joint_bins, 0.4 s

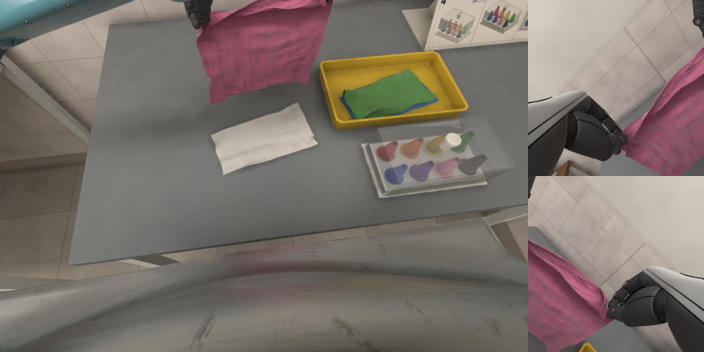R joints 87 51 -71 122 46 -80 63, 531 -181 290, 24 3 -97, 97 10 24, 0, tips 17 54 122, 21 67 124, 4 60 124. L joints 89 16 -74 112 35 -108 85, 508 27 290, 23 2 -97, -97 -11 -23, 0, tips 19 -48 121, 16 -60 126, 4 -42 121. Torso joints 333. Base. Head -9 66. Camera 118 -9 546, 40 -6 -91, -15 -99 0

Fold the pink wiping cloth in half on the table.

128 116 125 127 125 125 132 0 128 128 128 128 128 128 128 128 128 137 145 116 142 139 134 141 0 128 128 128 128 128 128 128 128 128 129 128 128 128 128 128
